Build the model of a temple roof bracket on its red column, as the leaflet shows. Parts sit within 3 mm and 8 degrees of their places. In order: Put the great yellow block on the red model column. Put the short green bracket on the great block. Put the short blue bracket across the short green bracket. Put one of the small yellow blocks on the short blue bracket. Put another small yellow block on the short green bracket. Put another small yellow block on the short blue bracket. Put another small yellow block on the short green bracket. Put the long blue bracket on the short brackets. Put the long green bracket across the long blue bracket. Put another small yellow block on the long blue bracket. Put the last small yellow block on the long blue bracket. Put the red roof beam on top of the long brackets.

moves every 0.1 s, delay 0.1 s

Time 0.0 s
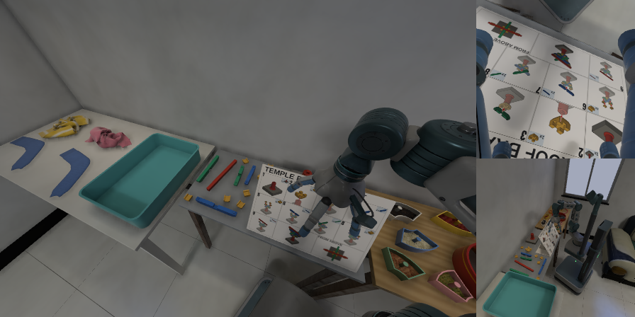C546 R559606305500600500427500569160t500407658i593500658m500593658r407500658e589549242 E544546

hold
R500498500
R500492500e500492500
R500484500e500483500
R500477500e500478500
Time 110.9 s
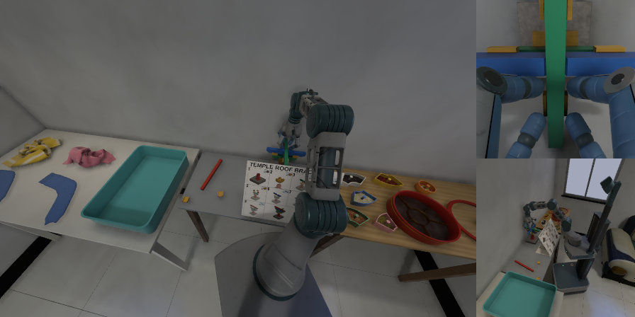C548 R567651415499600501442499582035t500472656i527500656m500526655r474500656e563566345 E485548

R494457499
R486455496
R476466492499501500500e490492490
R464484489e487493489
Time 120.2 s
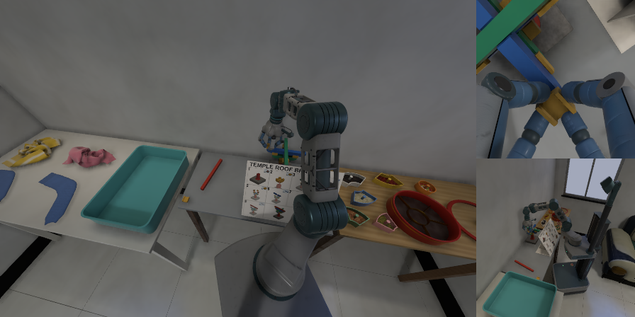C548 R542649408497600500400497506025t500479656i522500657m500522657r478500657e555562340 E485548

hold
Rt500509496
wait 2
Rt500505499i492500497m500490496r509500497
Rt500501500i501500500m500501500r501500500
Rt500498500i502500500m500502500r498500500
Rt500496500i504500500m500504500r496500500
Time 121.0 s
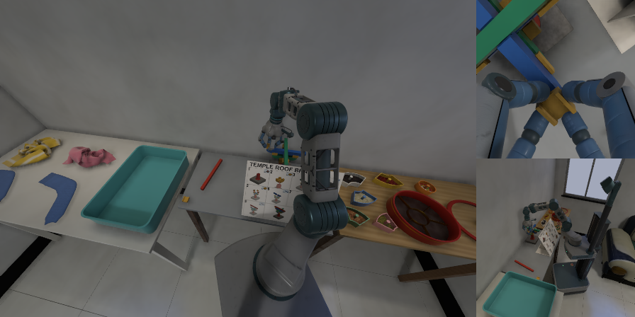C548 R542649408497600500400498506027t500478657i523500657m500524657r477500657e555562340 E485548

Rt500489500i510500500m500509500r490500500
Rt500489500i510500500m500510500r489500500
Rt500490500m500507500r492500500
Rt500494500
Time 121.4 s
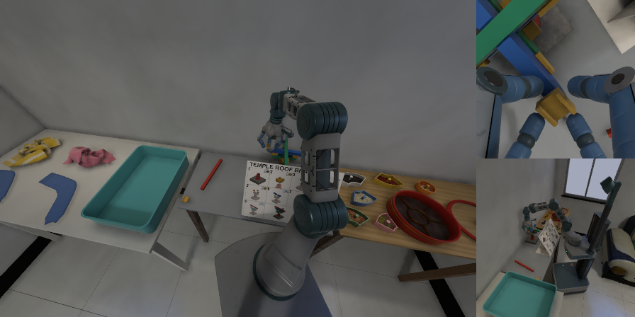C548 R542649408497600500400498506045t500468657i532500657m500532657r468500657e555562340 E485548

Rt500496500r499500500
hold
Rt500499501i500500501
hold
R500497500t500501501
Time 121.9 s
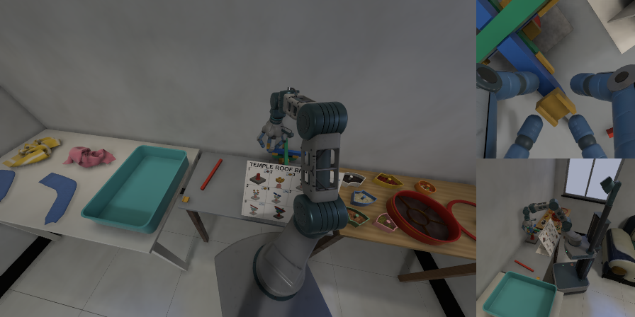C548 R542649408498600500400498506051t500464657i534500657m500534657r466500657e555562340 E485548

R500491500
R498483499t500502500
R496474499
R487475498500499500500
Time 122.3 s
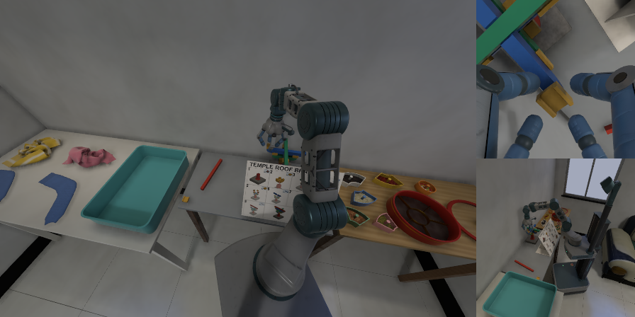C548 R542644408497600500400497506050t500465658i534500658m500534657r466500657e555561339 E485548

R472486496500497501500
R459499494500494501500
R452510492500493500500
R450516491500492500500
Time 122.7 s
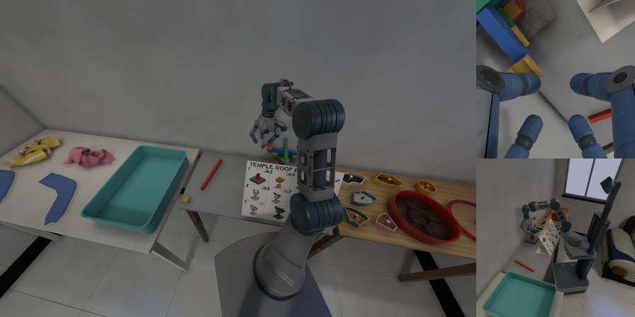C548 R529639406497600500400497500050t500465658i534500658m500534657r466500657e551559338 E485548

R450518491500492500500
R451519491500491501500
R451520491501490501500
R451519489501490501500e478508505
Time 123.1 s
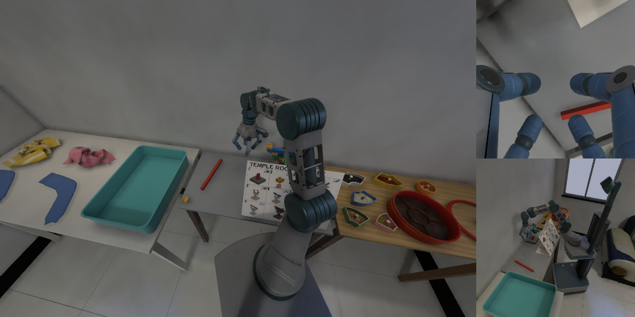C548 R508647402497600499401497488050t500465658i534500658m500534657r466500657e541560339 E485548

R451519487501490501500
R453519485501490501500
R453520483501490501500
R454520481501490501500
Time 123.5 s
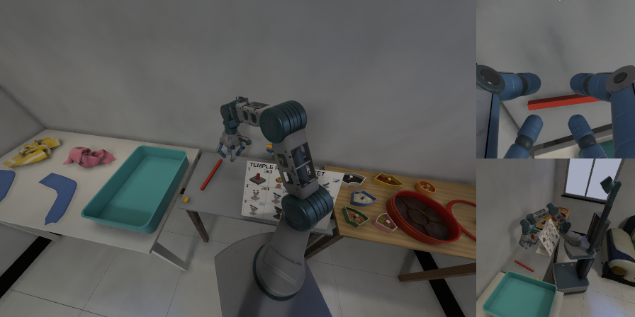C548 R487656396496600500404496473050t500465658i534500658m500534657r466500657e530563341 E485548

R455519479501489501500
R456519476500489501500
R457520474501490501500
R459520473501490501500
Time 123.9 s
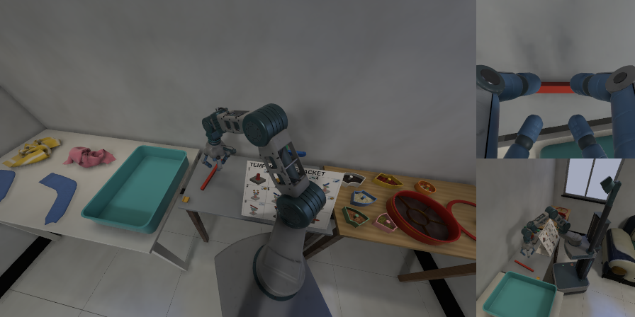C548 R468664386495600500409495458050t500465658i534500658m500534657r466500657e519566341 E485548

R460519471501490501500
R460519469501490501500e475511492
R461519468501491501500
R462519467501491501500
